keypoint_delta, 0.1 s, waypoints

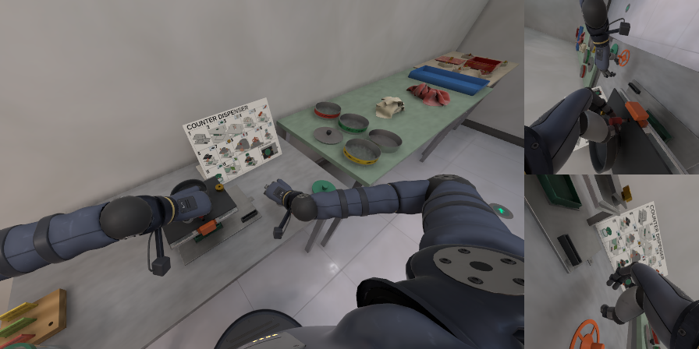R 58 577 416, 17 87 47, -78 -17 61, 38, tips 15 20 124, 24 73 125, 6 73 125, -10 41 66, -21 39 59. L -179 462 282, -23 88 41, -88 0 -47, 4, tips 16 -33 125, 16 -59 126, 7 -46 63, -10 -43 56, -22 -42 51. Base. Head -21 47. Camera 662, 0 73 68, 100 0 0

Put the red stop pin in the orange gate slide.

R500500500496500502503501497t500499500i500500500m499500500r500500499l501500499 L499501501504500501496500497t502488497i502512496m500500500r500500500l500500500 B500500499
